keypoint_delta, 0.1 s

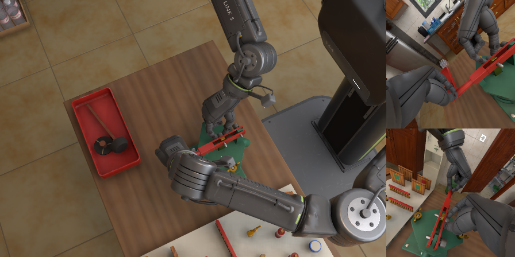R 40 923 380, 11 95 -29, -94 1 -34, 4, tips 12 30 104, 13 54 105, 5 38 53, -8 36 47, -18 35 43. L -53 917 314, 0 100 0, 46 0 -89, 0, tips 13 -33 103, 14 -44 105, 6 -37 56, -8 -35 50, -18 -35 45. Base. Camera 1148, -2 92 39, 100 3 0

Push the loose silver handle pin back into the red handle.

R499500501505499501496499498t501497500i500502500m500500500r500499501l500500500 L500502499t500496499i501504499m500500500r500500500l500500500 B500500500
